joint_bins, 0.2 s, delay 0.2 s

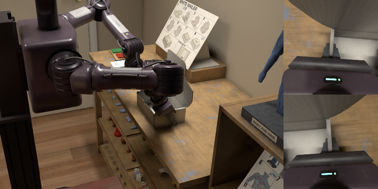R joints 94 32 -110 112 -65 -33 167, 507 -97 21, 51 -1 -86, -1 -100 1, 9. L joints 100 32 -115 113 -61 -31 166, 515 103 34, 53 -1 -85, -2 -100 0, 9. Torso joints 613. Base. Camera -91 -1219 829, 33 82 -48, 93 -37 1

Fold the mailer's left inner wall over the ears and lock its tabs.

128 128 129 128 127 128 130 20 120 130 134 125 126 124 124 19 127 128 128 128
